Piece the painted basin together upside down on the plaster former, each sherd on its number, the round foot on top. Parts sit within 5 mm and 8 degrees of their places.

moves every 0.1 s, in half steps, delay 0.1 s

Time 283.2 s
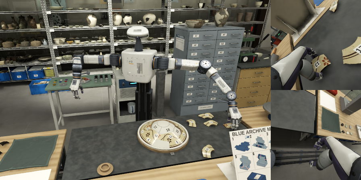C523 R387652597511594533469535412049t515515624i524579625m506579625r490540566l478539559e368600683 L682701553502600504501496600061t515492625i524415626m507416626r490460566l478461560e644608630

Lt500497500i500504500m500505500
Lt500501500i500504500m500500499
Li500500499m500501500
Lt500495499i500501499m500503499r500500499
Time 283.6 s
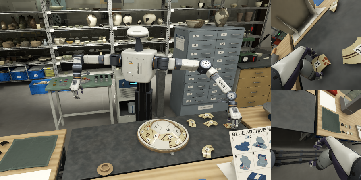C523 R387652597511594533469535412049t515515624i524579625m506579625r490540566l478539559e368600683 L682701553502600504501496600058t515491625i524419626m507419626r490460566l478461560e644608630

Lt500489499i500503500m500506499r500500497l501500498
Lt500487499i499505500m500506499
L500484500t500489500r500500497l501500497
L500458498t500488500i500507500m500508499r500500497
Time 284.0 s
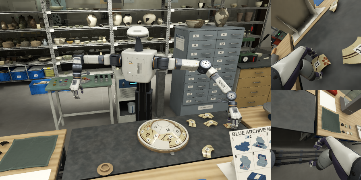C523 R387652597511594533469535412049t515515624i524579625m506579625r490540566l478539559e368600683 L682701553502600504501496600056t515490624i524419625m507419625r490460564l479461558e644608630

L486434488502496500500r500500497l500500498
L464422466504490500500t501488499r500500497l500500498
L438430442506482502500
L418452422510476502500t501487499i499505499r500499497l500499498
